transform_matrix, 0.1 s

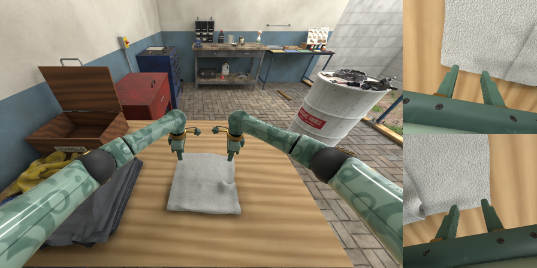R 564 -138 877, 1 2 -100, 99 -13 1, 40. L 574 99 870, -1 0 -100, -100 5 1, 40. Base. Head 0 42. Camera 147 0 1387, 74 0 -67, 0 -100 0
right matrix: 0.129 0.992 0.011 0.564 0.991 -0.129 0.020 -0.138 0.021 0.008 -1.000 0.877; gripper: 0.040
left matrix: -0.052 -0.999 -0.011 0.574 -0.999 0.052 0.000 0.099 0.001 0.011 -1.000 0.870; gripper: 0.040
base: 0.000 0.000 0.000
head: -0.001 0.732

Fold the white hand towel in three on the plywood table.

left matrix: -0.052 -0.999 -0.012 0.574 -0.999 0.052 0.000 0.099 0.000 0.012 -1.000 0.870
base: 0.015 -0.001 -0.003
head: -0.002 0.732
